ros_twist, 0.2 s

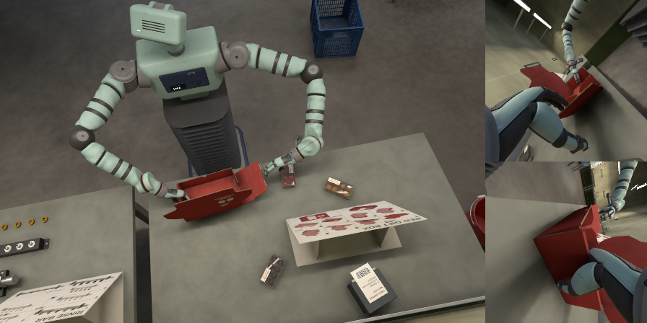R 539 -123 819, 47 5 -88, -5 100 3, 6, tips 11 34 104, 18 52 105, 4 53 105. L 489 290 886, 12 -43 -89, -23 86 -45, 64, tips 12 -1 105, 18 -77 106, 3 -77 105. Base. Camera 1011 179 2096, -44 -1 -90, 17 98 -9

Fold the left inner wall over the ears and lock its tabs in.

right_twist: {linear: {x: 0.000, y: 0.000, z: 0.000}, angular: {x: 0.00, y: 0.00, z: 0.00}}
right_gripper: {position: 0.000}
right_thumb: {thumb_x: 0.000, thumb_y: 0.000, thumb_z: 0.000}
right_index: {index_x: 0.000, index_y: 0.000, index_z: 0.000}
right_middle: {middle_x: 0.000, middle_y: 0.000, middle_z: 0.000}
left_twist: {linear: {x: -0.024, y: -0.024, z: -0.120}, angular: {x: -0.03, y: -0.01, z: 0.07}}
left_gripper: {position: 0.064}
left_thumb: {thumb_x: 0.000, thumb_y: 0.000, thumb_z: 0.000}
left_index: {index_x: 0.000, index_y: 0.000, index_z: 0.000}
left_middle: {middle_x: 0.000, middle_y: 0.000, middle_z: 0.000}
cmd_vel: {linear: {x: 0.000, y: 0.000}, angular: {z: 0.00}}
